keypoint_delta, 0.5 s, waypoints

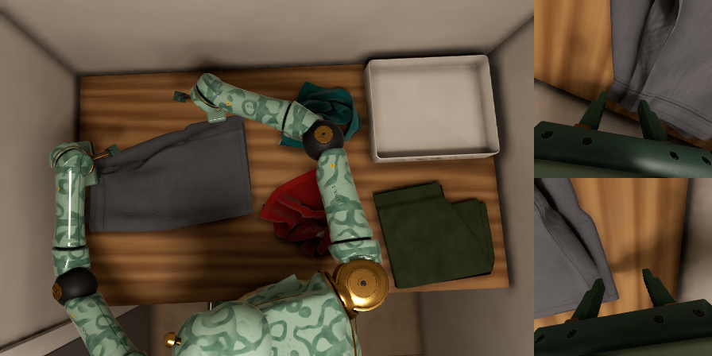R -143 1163 368, -3 99 15, -17 -16 97, 60. L -484 1167 199, -15 98 13, 17 15 -97, 49. Base. Camera 2025, 0 99 14, 100 0 0

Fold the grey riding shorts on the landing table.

R464500450501492499507515437 L523499498526495493533514456 B500500500
